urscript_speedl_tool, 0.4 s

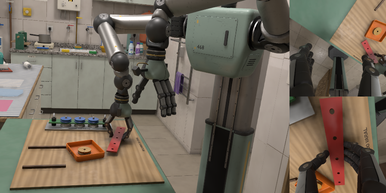R -68 490 1250, -1 100 0, 100 1 -7, 37, tips 0 -32 145, 23 23 147, 0 23 147, -23 23 147. L 44 264 955, 0 100 0, -71 0 71, 126, tips 0 76 145, 23 -74 147, 0 -74 147, -23 -74 147. Base. Camera 527, 2 24 97, 100 -9 0

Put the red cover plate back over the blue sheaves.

speedl(in_tool([0.032, -0.080, -0.122, -0.01, 0.01, 0.85]), a=5) # right
rq_move(214) # right
set_thumb([0.000, 0.017, -0.005]) # right
set_index([0.000, -0.005, -0.004]) # right
set_middle([0.000, -0.008, -0.002]) # right
set_ring([0.000, -0.007, -0.004]) # right
speedl(in_tool([0.000, -0.001, 0.000, 0.00, 0.00, 0.00]), a=5) # left
rq_move(0) # left
set_thumb([0.000, 0.000, 0.000]) # left
set_index([0.000, 0.000, 0.000]) # left
set_middle([0.000, 0.000, 0.000]) # left
set_ring([0.000, 0.000, 0.000]) # left
set_base([0.000, 0.000, 0.000])
